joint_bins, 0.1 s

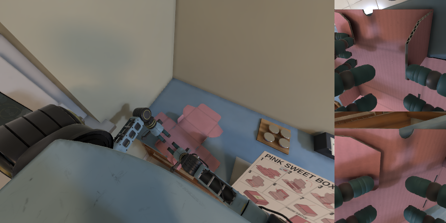R joints 18 16 -82 86 6 -46 5, 304 84 24, 29 42 -86, 11 88 47, 29, tips 19 -23 109, 19 22 109, -19 22 109, -19 -23 109. L joints -18 5 6 103 38 -85 -114, 329 178 70, 6 -51 -86, 31 83 -47, 28, tips 19 22 110, 19 -22 109, -19 -22 109, -19 22 109. Torso joints 910. Base. Head 30 58. Camera 112 35 776, 46 26 -85, 50 -87 0

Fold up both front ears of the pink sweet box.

128 138 129 143 129 123 128 69 128 128 128 128 128 128 128 128 128 128 128 128 128 128 128 129 128 128 128 66 128 128 128 128 128 128 128 128 128 128 128 128 128 128 128 128 128 128
